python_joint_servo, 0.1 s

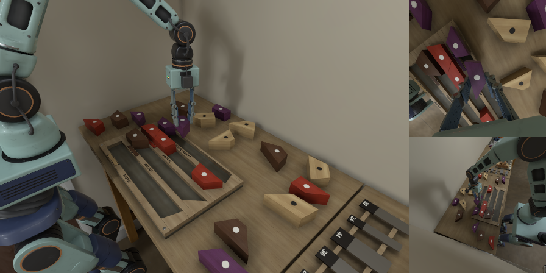R joints -8 27 -21 109 10 50 -93, 458 -77 111, -9 -2 -100, 96 -26 -8, 39. Torso joints 382. Base. Camera 75 -695 537, 50 65 -57, 78 -62 -3
arm.servo_j([-0.133, 0.477, -0.358, 1.910, 0.170, 0.872, -1.622])
arm.gripper.move(0.039)
torso.move(0.382)
base.move(0.000, 0.000, 0.000)

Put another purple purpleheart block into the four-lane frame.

arm.servo_j([-0.105, 0.471, -0.300, 1.957, 0.141, 0.832, -1.792])
arm.gripper.move(0.030)
